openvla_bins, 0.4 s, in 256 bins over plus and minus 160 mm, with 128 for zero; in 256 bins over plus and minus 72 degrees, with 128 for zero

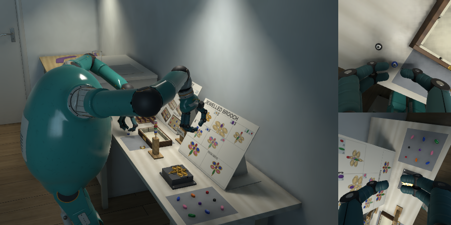R 114 63 1521, 31 87 38, -71 48 -52, 22, tips 0 -20 130, 12 19 131, -12 19 130. L -226 99 2114, -2 94 34, 76 24 -61, 21, tips 0 20 129, 12 -18 130, -12 -18 131. Base. Camera 846, 2 -94 -34

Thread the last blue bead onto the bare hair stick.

128 128 128 128 128 128 44 128 128 128 128 128 128 128 128 128 128 147 135 128 128 128 42 128 128 128 128 128 128 128 128 128 128 128 128
